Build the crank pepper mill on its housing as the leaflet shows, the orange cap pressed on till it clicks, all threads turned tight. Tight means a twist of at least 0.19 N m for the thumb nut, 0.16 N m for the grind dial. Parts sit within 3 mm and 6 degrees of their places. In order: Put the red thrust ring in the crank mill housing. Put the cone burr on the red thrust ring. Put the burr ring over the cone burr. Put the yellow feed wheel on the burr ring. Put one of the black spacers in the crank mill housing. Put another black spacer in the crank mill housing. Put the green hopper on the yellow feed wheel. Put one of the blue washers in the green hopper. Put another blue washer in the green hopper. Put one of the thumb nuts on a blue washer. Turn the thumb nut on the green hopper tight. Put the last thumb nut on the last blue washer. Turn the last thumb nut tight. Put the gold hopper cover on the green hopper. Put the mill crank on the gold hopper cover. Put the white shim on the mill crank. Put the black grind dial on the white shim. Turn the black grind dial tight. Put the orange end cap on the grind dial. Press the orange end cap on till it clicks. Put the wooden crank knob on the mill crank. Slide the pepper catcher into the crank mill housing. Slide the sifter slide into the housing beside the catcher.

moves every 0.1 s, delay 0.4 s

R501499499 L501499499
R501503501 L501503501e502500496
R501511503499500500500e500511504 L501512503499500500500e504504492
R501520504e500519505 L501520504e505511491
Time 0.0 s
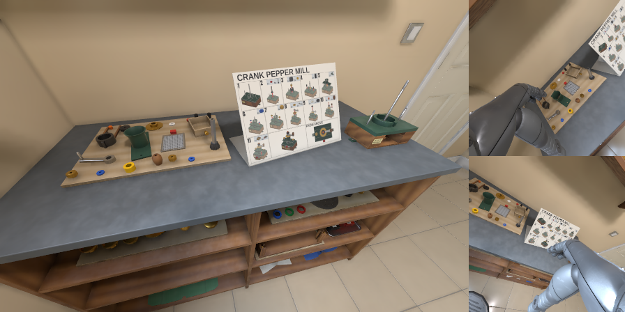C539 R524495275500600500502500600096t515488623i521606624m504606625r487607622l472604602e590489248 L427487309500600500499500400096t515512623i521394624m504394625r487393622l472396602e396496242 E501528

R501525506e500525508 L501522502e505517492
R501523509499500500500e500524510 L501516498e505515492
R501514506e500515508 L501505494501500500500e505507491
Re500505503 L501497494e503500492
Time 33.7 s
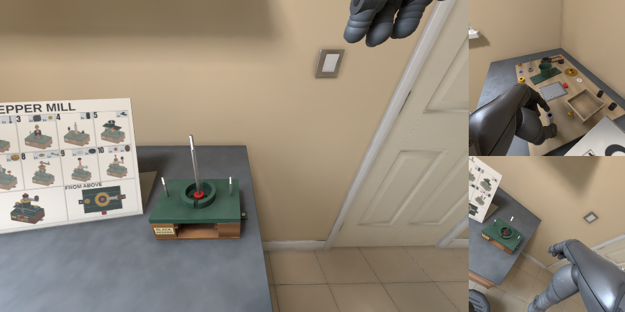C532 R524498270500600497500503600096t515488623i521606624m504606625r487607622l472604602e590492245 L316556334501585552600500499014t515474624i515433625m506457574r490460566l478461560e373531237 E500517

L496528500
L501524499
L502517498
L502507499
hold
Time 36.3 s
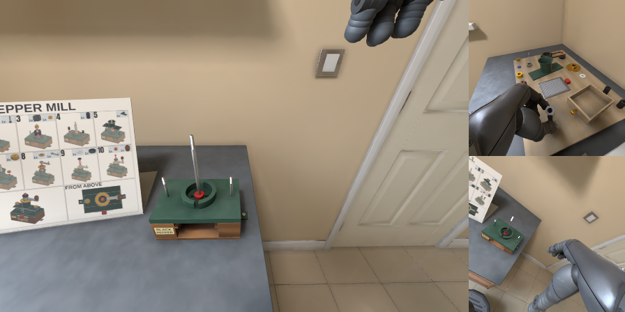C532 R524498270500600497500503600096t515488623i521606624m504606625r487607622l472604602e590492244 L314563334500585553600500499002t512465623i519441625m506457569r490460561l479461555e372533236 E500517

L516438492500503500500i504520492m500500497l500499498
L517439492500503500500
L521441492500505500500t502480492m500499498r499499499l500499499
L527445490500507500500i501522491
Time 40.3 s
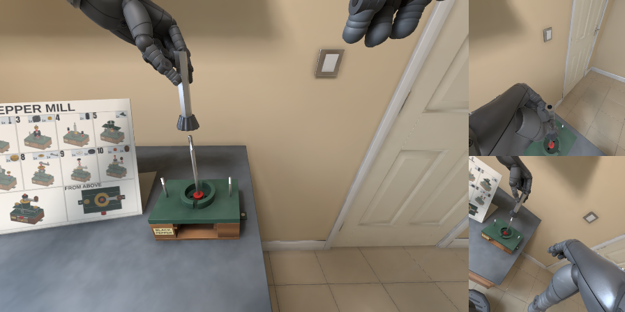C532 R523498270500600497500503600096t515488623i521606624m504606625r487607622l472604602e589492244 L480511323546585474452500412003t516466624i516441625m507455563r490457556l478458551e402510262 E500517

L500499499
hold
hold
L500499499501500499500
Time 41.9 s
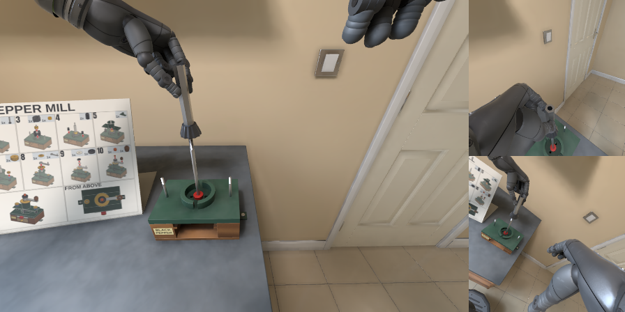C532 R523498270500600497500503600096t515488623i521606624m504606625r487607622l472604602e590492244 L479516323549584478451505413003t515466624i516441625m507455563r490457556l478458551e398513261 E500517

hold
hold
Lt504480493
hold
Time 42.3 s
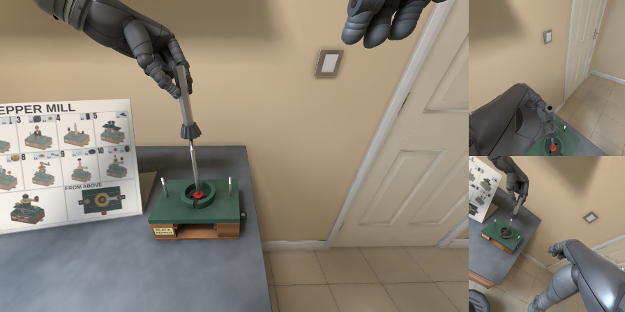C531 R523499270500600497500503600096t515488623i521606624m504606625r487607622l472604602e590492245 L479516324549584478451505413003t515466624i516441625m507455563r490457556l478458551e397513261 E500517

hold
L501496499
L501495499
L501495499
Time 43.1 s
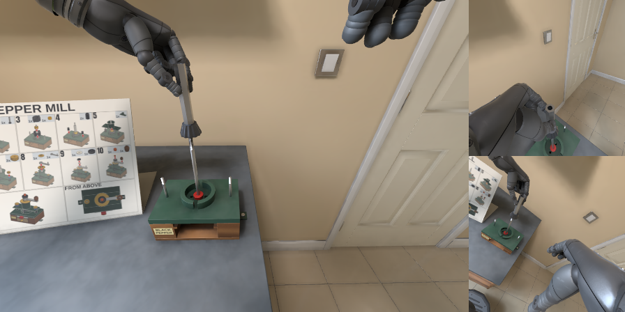C532 R523498270500600497500503600096t515488623i521606624m504606625r487607622l472604602e589492244 L479515323549584478451505413004t516466624i516441625m507455563r490457556l478458551e398513261 E500517

L500500499498499501500
L500502499497498502500
L501503499
L501503499
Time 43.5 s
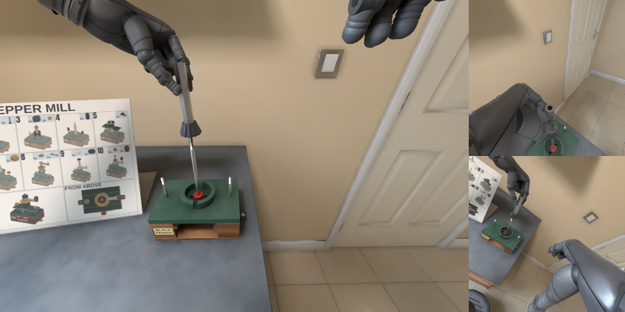C532 R523498270500600497500503600096t515488623i521606624m504606625r487607622l472604602e589492244 L479515323549584478451505413004t516466624i516441625m507455563r490457556l478458551e398513261 E500517

L500503499
L500503499
hold
hold
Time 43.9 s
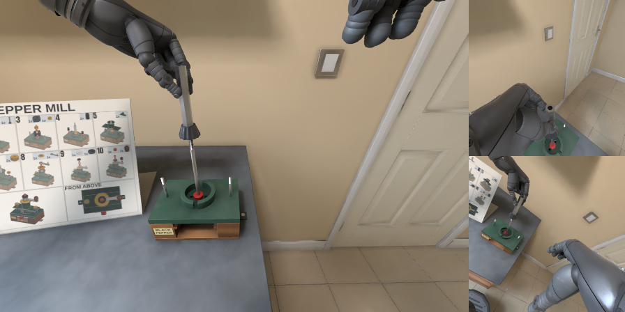C532 R523498270500600497500503600096t515488623i521606624m504606625r487607622l472604602e589492244 L479516323548585476453502412004t516466624i516441625m507455563r490457556l478458551e399512261 E500517

hold
hold
hold
L500498498
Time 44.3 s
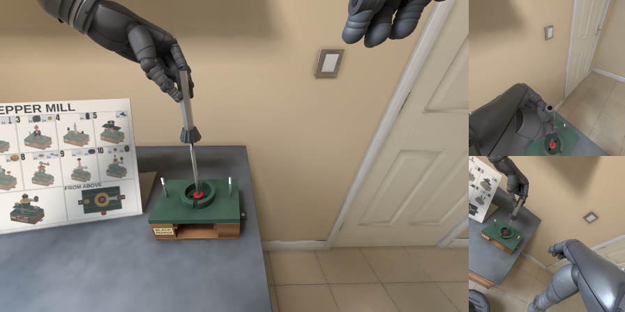C532 R523498270500600497500503600096t515488623i521606624m504606625r487607622l472604602e590492244 L479518324548585476453502412004t516466624i516441625m507455563r490457556l478458551e398513261 E500517

hold
L500498498
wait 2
L500507499
L500516499
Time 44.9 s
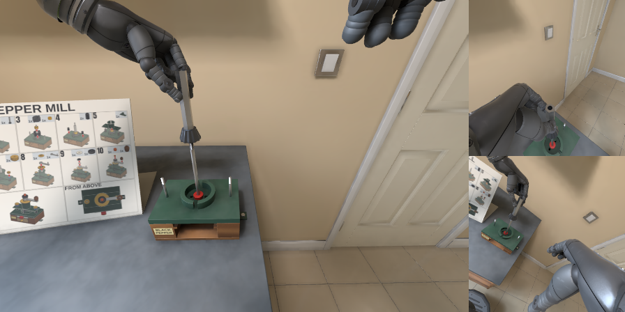C532 R523498270500600497500503600096t515488623i521606624m504606625r487607622l472604602e589492244 L479518323548585476453502412004t516466624i516441625m507455563r490457556l478458551e398513261 E500517

L500526499
L500531499
L500535499
L500536499
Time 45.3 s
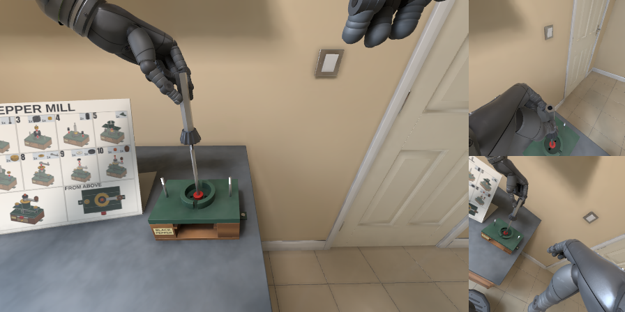C532 R523498270500600497500503600096t515488623i521606624m504606625r487607622l472604602e589492244 L479521323548585476453502412004t516466624i516441625m507455563r490457556l478458551e397514261 E500517

L501535498
L501536498
L500533499
L500531499
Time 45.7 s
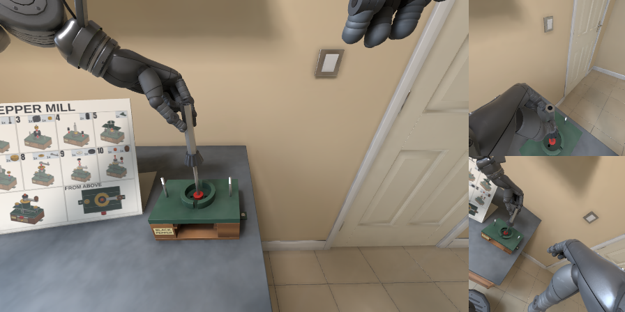C532 R523498270500600497500503600096t515488623i521606624m504606625r487607622l472604602e590492244 L479534323548585476453502412004t516466624i516441625m507455563r490457556l478458551e392519260 E500517

L500524499
L501517498
L501508498t502480492
hold
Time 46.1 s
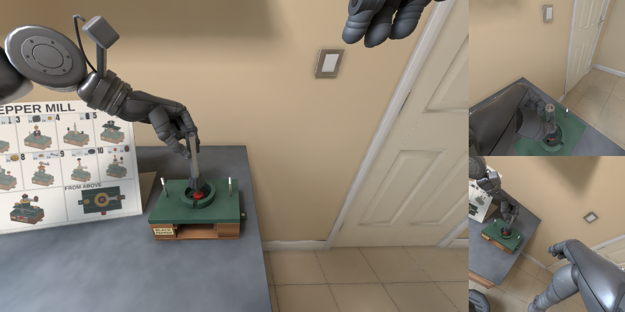C532 R523498270500600497500503600096t515488623i521606624m504606625r487607622l472604602e590492244 L479548323548585476453502412003t516466624i516441625m507455563r490457556l478458551e388524260 E500517

L500499499
hold
hold
hold
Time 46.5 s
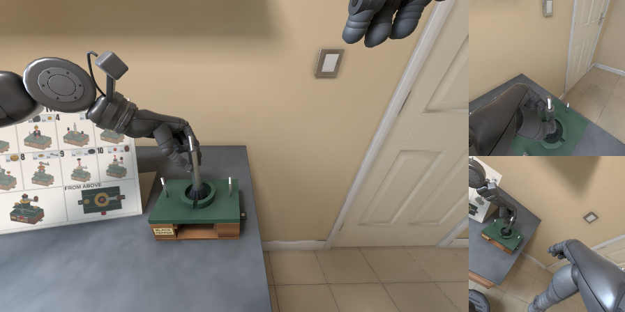C532 R523498270500600497500503600096t515488623i521606624m504606625r487607622l472604602e590492244 L479553323548585476453502412003t516466624i516441625m507455563r490457556l478458551e388525260 E500517

Lt502485495i503516494
Lt501495498i501506498
Lt500501500i500499500
Lt500501500i499499500
Lt500502500i499498500
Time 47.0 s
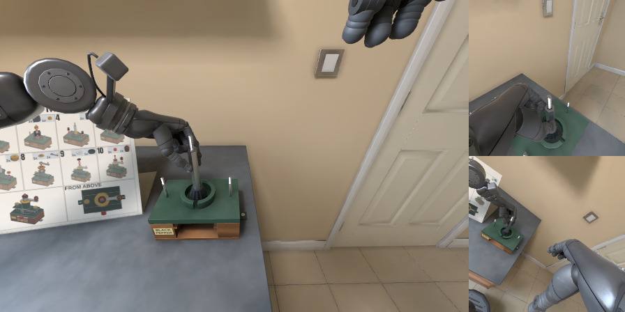C532 R523498270500600497500503600096t515488623i521606624m504606625r487607622l472604602e590492244 L479553323548585476453502412003t516466624i516441625m507455563r490457556l478458551e387525260 E500517

Lt500502500i499498500
L501499499t500505500i499494500m500501502r500501501l500501501
Lm500499504r500501502l500500503
Lm500500505r500502506l500501504
Lm500503505r500501504l501502506
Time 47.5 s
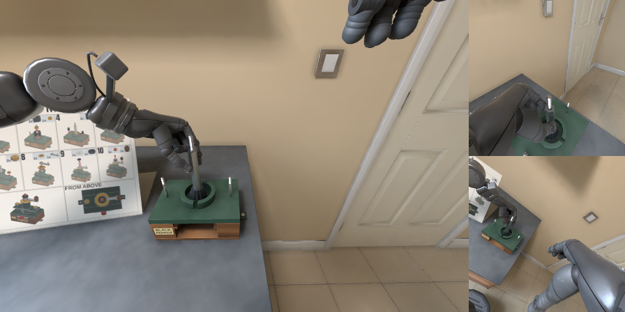C532 R523499270500600497500503600096t515488623i521606624m504606625r487607622l472604602e590492244 L479553323548585476453502412008t515469624i515438626m507455563r490457556l478458551e387525260 E500517

L500498499m500502506r500502507
L498493500r500501505l500501502
L494487502m499499504r500501504l500500502
L488485505
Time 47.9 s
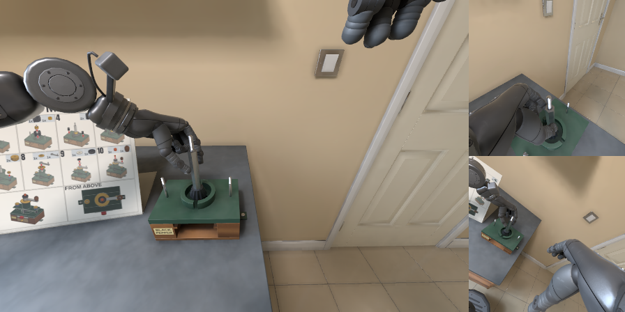C532 R523499270500600497500503600096t515488623i521606624m504606625r487607622l472604602e590492244 L479553323548585476453502412014t515473624i515432626m507456568r490459560l478459555e388525260 E500517

L485487507m500500502r500500501
L488492506
Ll501501501
hold
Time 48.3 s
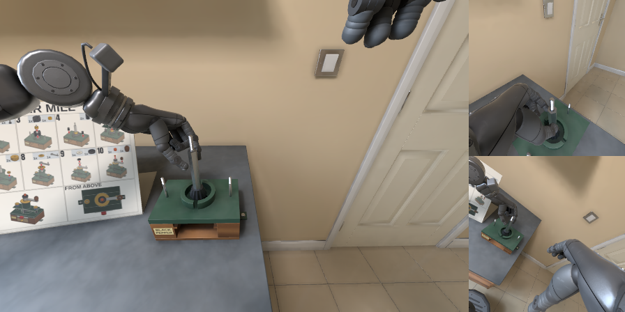C532 R523499270500600497500503600096t515488623i521606624m504606625r487607622l472604602e589492244 L478550324548585476453502412014t515473624i515432626m506457573r490460565l478460558e388525260 E500517

hold
L494493501500496501500t500503500i500498499
L485486504500491501500t500509500i500492499e497496493
L476478506500487501500t500514501i500487500e494495488
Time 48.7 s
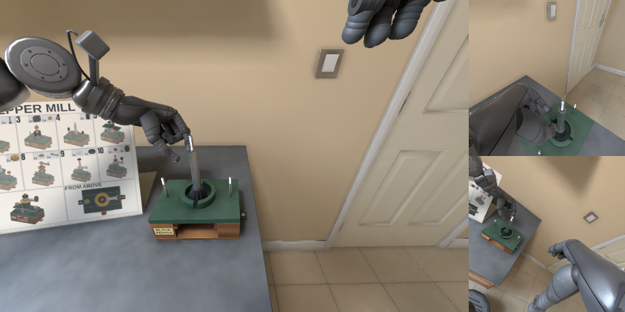C532 R523499270500600497500503600096t515488623i521606624m504606625r487607622l472604602e590492244 L474548326548585476453502412014t515473624i515432626m507457574r490460566l479461560e387525260 E500517

L471474508501484501500t500517500i500483500
L467471509501482502500t500515500i500486500
L466471510500481502500i500491500
L467471510500481501500
L468470510500481501500
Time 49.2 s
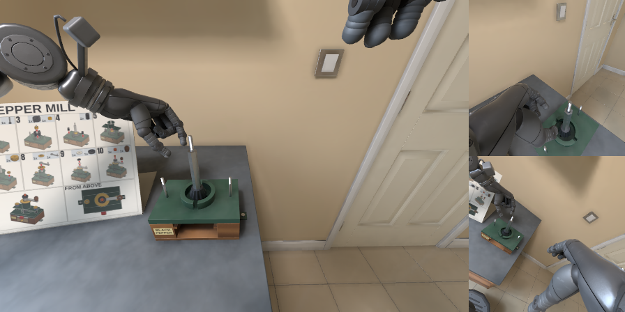C531 R523499270500600497500503600096t515488623i521606624m504606625r487607622l472604602e590492244 L467543329549585482464501407029t515483625i515422625m507457574r490460566l479461560e385523256 E500517

L468470510500481502500
L468470509500482502500
L468471509500482502500
L471473509500483502500
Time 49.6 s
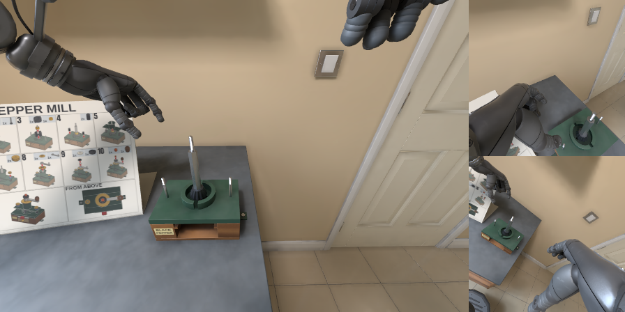C531 R523499270500600497500503600096t515488623i521606624m504606625r487607622l472604602e590492245 L455533333551586494486501401047t515495624i515411625m507457574r490460566l479461560e385520251 E500517

L476477507500486502500
L483483505500489501500
L491491502
hold
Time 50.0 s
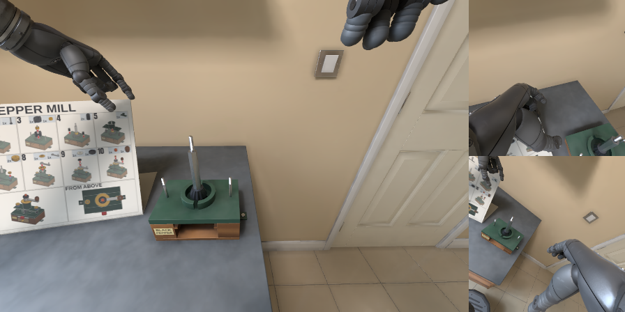C531 R523499271500600497500503600096t515488623i521606624m504606625r487607622l472604602e590492245 L440520338549587508514501401047t515496624i515411625m507457574r490460566l479461560e387513247 E500517

hold
L501499499
hold
B500501500
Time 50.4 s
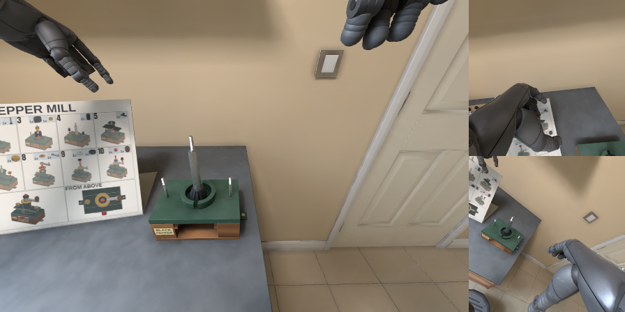C531 R523499271500600497500503600096t515488623i521606624m504606625r487607622l472604602e590492245 L434515341547587514527501404047t515496624i515411625m507457574r490460566l479461560e389511246 E500517

B500506500
B500513500
B500521500
B500527500
B500534500
B500540501
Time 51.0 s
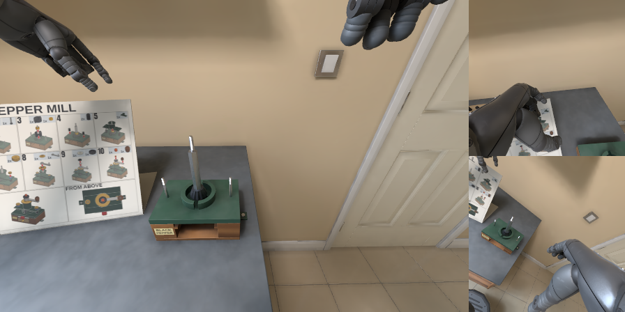C531 R523499271500600497500503600096t515488623i521606624m504606625r487607622l472604602e589492245 L434515341547587514527501404047t515496624i515411625m507457574r490460566l479461560e388511246 E500517

B500546501
B500551501
B500556500
B500560500
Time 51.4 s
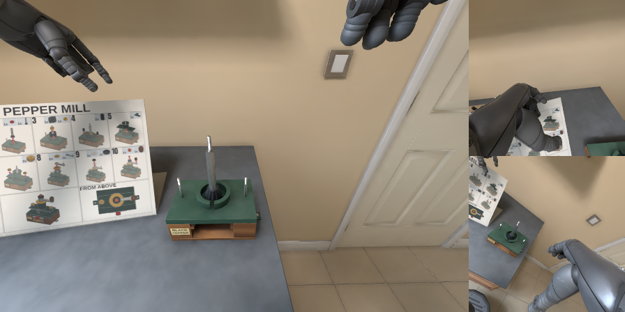C531 R523499271500600497500503600096t515488623i521606624m504606625r487607622l472604602e589492245 L434515341547587514527501404047t515496624i515411625m507457574r490460566l479461560e389511246 E500517

B499564500
B499567501
B500569501
B500570501
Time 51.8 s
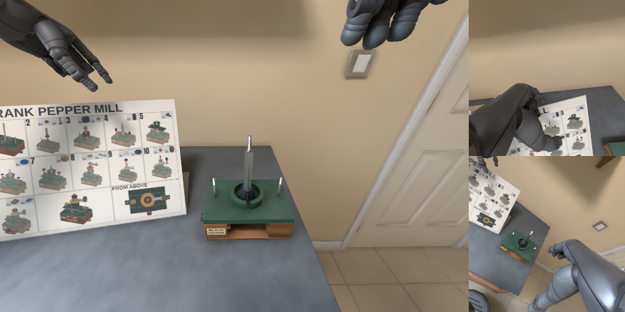C531 R523499271500600497500503600096t515488623i521606624m504606625r487607622l472604602e586492245 L434515341547587514527501404047t515496624i515411625m507457574r490460566l479461560e386511246 E500517

B500571500
B500572500
B500571500
B500569501
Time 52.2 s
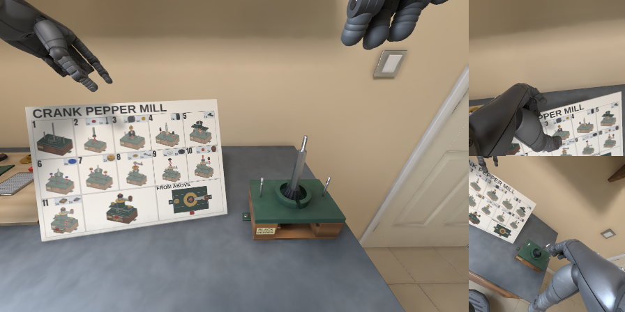C531 R523499270500600497500503600096t515488623i521606624m504606625r487607622l472604602e590492245 L434515341547587514527501404047t515496624i515411625m507457574r490460566l479461560e389511247 E500517

B500568501
B500565501
B499562500
B499559500
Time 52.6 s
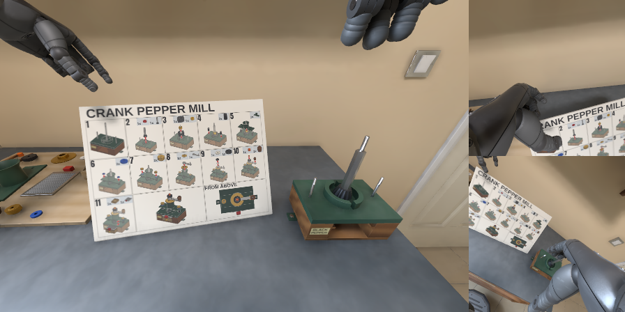C531 R523499271500600497500503600096t515488623i521606624m504606625r487607622l472604602e590492245 L434515341547587514527501404047t515496624i515411625m507457574r490460566l479461560e389511246 E500517

B500553500
B500548501
B500542501
B500537500
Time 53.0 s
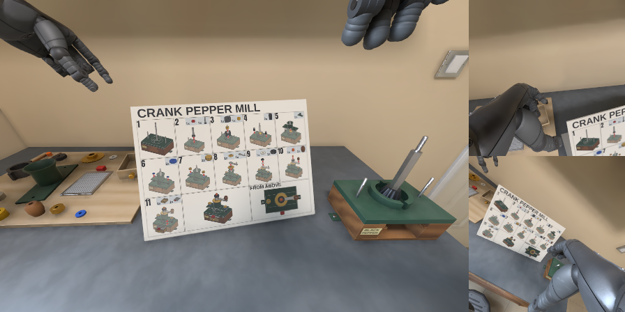C531 R523499271500600497500503600096t515488623i521606624m504606625r487607622l472604602e590492245 L434515341547587514527501404047t515496624i515411625m507457574r490460566l479461560e389511246 E500517

B500530500
B500523500
B500516500
B500509500
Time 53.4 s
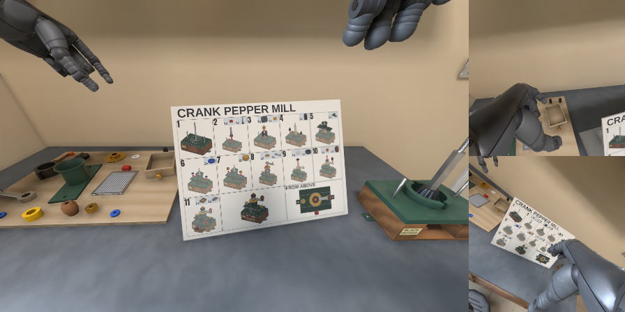C531 R524499271500600497500503600096t515488623i521606624m504606625r487607622l472604602e591492245 L434515341547587514527501404047t515496624i515411625m507457574r490460566l479461560e390511246 E500517

hold
hold
hold
hold
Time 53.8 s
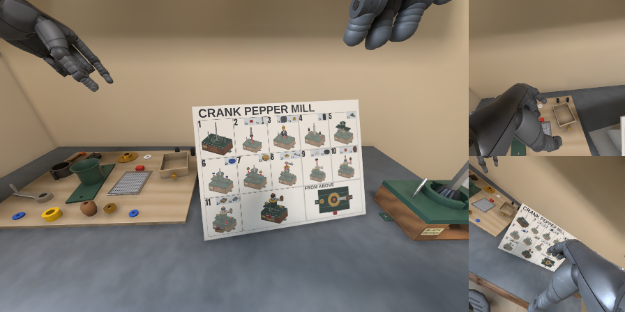C531 R524499270500600497500503600096t515488623i521606624m504606625r487607622l472604602e591492245 L434515341547587514527501404047t515496624i515411625m507457574r490460566l479461560e390511246 E500517

hold
hold
hold
hold
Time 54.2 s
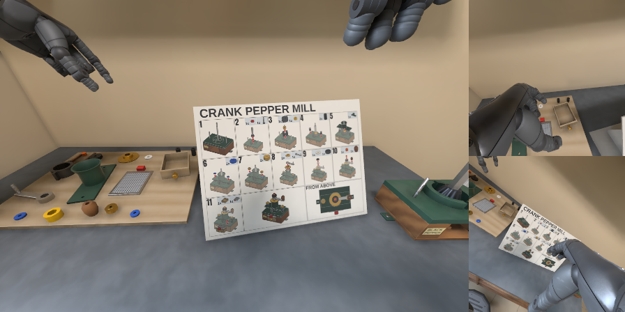C531 R524499271500600497500503600096t515488623i521606624m504606625r487607622l472604602e590492245 L434515341547587514527501404047t515496624i515411625m507457574r490460566l479461560e389511246 E500517

L493505501500495500500
L483513504500490501500
L473522508499485501500
L468526509499482501500
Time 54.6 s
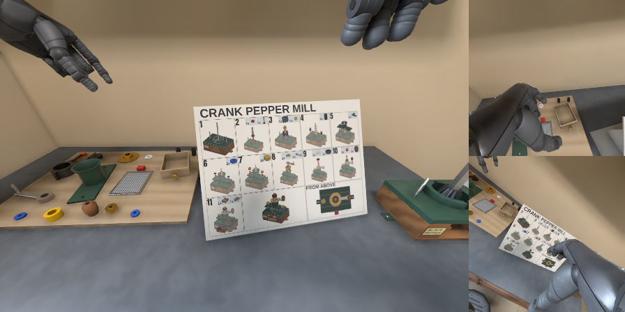C531 R523499271500600497500503600096t515488623i521606624m504606625r487607622l472604602e590492245 L434515341547587514527501404047t515496624i515411625m507457574r490460566l479461560e389511246 E500517

L465529510499479501500
L464529510500479501500
L464529511499479502500
L464530511499479501500
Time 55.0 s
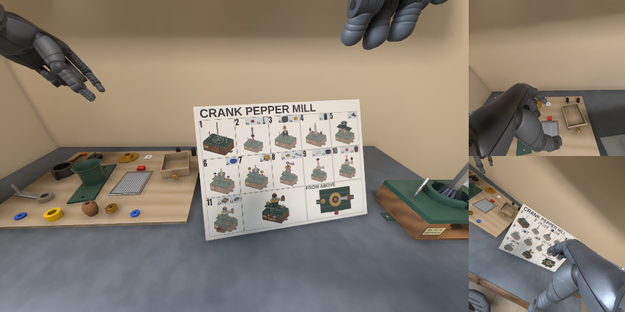C531 R523499271500600497500503600096t515488623i521606624m504606625r487607622l472604602e590492245 L424523344543588521544500410047t515496624i515411625m507457574r490460566l479461560e386513244 E500517

L465529511499479501500
L465530511499479501500
L465529511499479502500
L465528511499479502500
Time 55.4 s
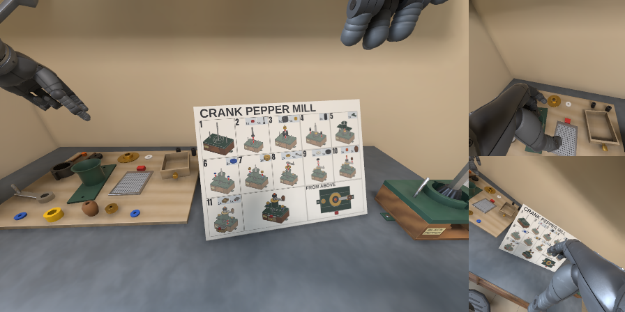C531 R523499271500600497500503600096t515488623i521606624m504606625r487607622l472604602e590492245 L409535349534589531567500426047t515496624i515411625m507457574r490460566l479461560e384514243 E500517

L464529511499478501500
L465529512499479500500
L465529512499479500500
L464529512499479501500
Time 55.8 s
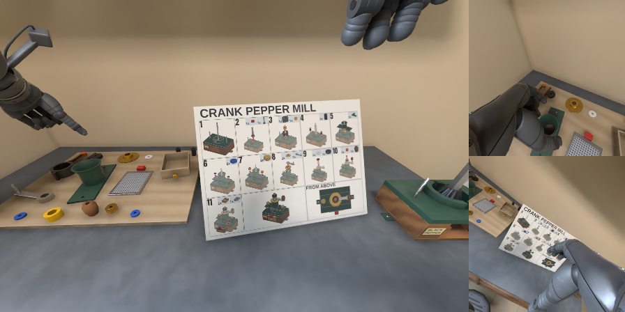C531 R523499271500600497500503600096t515488623i521606624m504606625r487607622l472604602e590492245 L394548354523590538586500448047t515496624i515411625m507457574r490460566l479461560e385516246 E500517

L465529511498479501500
L465529511498479501500
L466528512499479501500
L467527511499480501500
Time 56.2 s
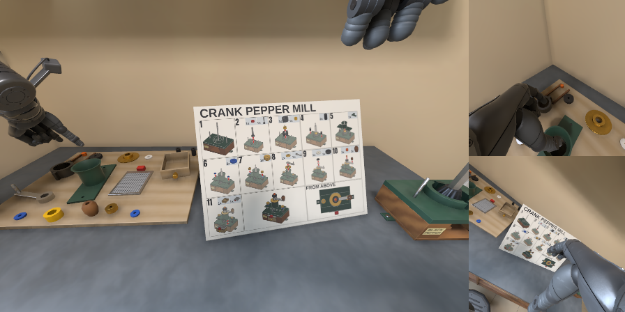C531 R523499270500600497500503600096t515488623i521606624m504606625r487607622l472604602e590492245 L379560359511590542597499475047t515496624i515411625m507457574r490460566l479461560e388518254 E500517

L475526508500485501500
L485522505500491500500
L494513501500496500500
hold
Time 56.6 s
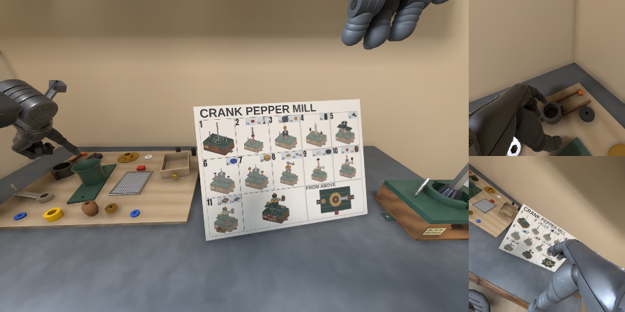C531 R523499270500600497500503600096t515488623i521606624m504606625r487607622l472604602e590492244 L365572364499591541600500503047t515496624i515411625m507457574r490460566l479461560e394523266 E500517

hold
L501498499
hold
L499502499
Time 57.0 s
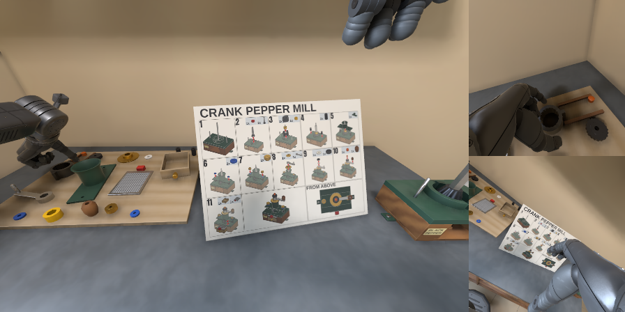C532 R523499270500600497500503600096t515488623i521606624m504606625r487607622l472604602e590492244 L360578366496591540599500512047t515496624i515411625m507457574r490460566l479461560e396528270 E500517

L495508498
L493513497
L495513497
L499509498
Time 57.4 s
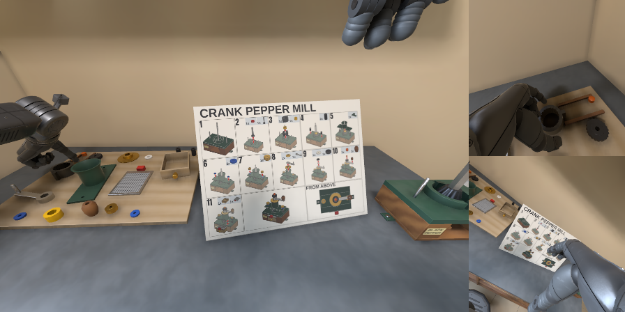C531 R523499270500600497500503600096t515488623i521606624m504606625r487607622l472604602e590492244 L360579366495591540599500512047t515496624i515411625m507457574r490460566l479461560e396528270 E500517

hold
hold
hold
hold
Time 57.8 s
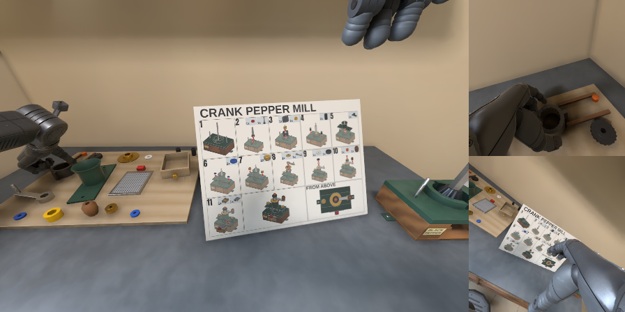C531 R523499270500600497500503600096t515488623i521606624m504606625r487607622l472604602e590492244 L358584365496591540599500512047t515496624i515411625m507457574r490460566l479461560e394530270 E500517

Lt500496500i500503500
Lt500494500i500505500
hold
Lt500495500i500505500
Lt500496500i500505500
Lt500501500i500505500
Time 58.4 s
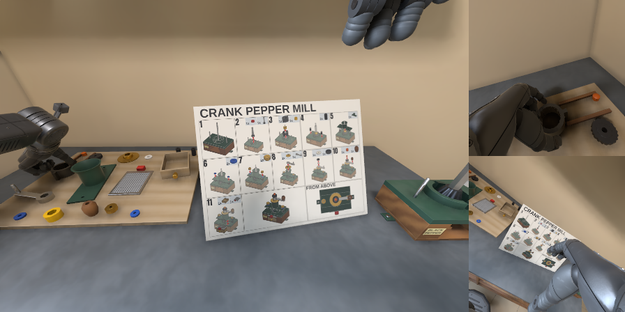C531 R523499270500600497500503600096t515488623i521606624m504606625r487607622l472604602e590492244 L358584365496591540599500512045t515494624i515412625m507457574r490460566l479461560e394530270 E500517

Lt500497500i500503500
Lt501489499i501510499m500500498r500500498l500499498
Lt501480498i502517498m500500497r500500497l501500497
Lt501479497i502519497m500500497
L501497499t501478497i502521497m500500497r500500497l501500497
L501492499m500500497r500500497
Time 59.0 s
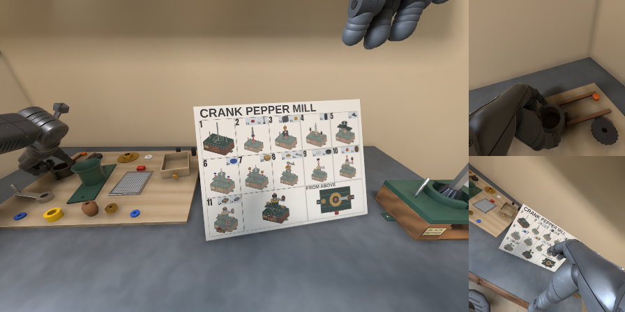C531 R523499270500600497500503600096t515488623i521606624m504606625r487607622l472604602e590492244 L358584365495591540599500512037t515490624i515418625m507457574r490460566l479461559e394530270 E500517

L503484498500501500500m500500497l500500498
L509474496501506500500t502478497m500500497r500500497l500500498
L516469492501511500500
L522467489501517500500m500500497r500499497l500499498
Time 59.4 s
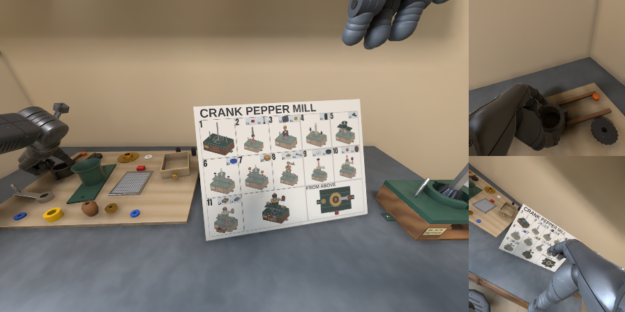C531 R523499270500600497500503600096t515488623i521606624m504606625r487607622l472604602e590492244 L358584365496592540599500512035t515488624i515419625m507457570r490460562l479461556e394530270 E500517

L525469487500519500500
L525471487500521500500m500500497l500499498
L526471488500521500500m500499498r499499498
L526471488500521500500
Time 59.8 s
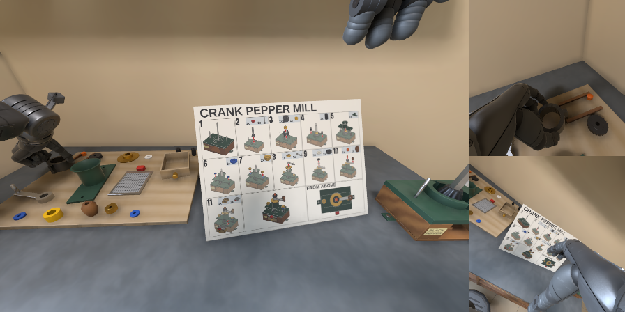C532 R523499270500600497500503600096t515488623i521606624m504606625r487607622l472604602e590492244 L363574363501591541600500498035t514488624i515419625m507457566r491460559l479460554e391524263 E500517

L527470488500521500500
L527471487500521500500t503478497m500499499r500498499l500499499
L527471488500521500500
L527471488500521500500
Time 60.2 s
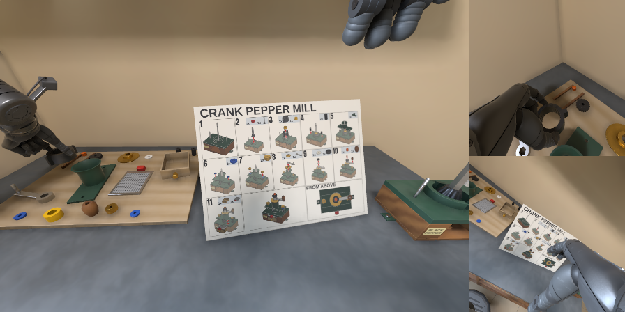C531 R523499270500600497500503600096t515488623i521606624m504606625r487607622l472604602e590492244 L373563358512591539595500470036t514488624i515419625m507456564r490459557l479459552e386520252 E500517

L526471488500521500500
L527471488500521500500
L526471488500521499500
L527470488500521499500
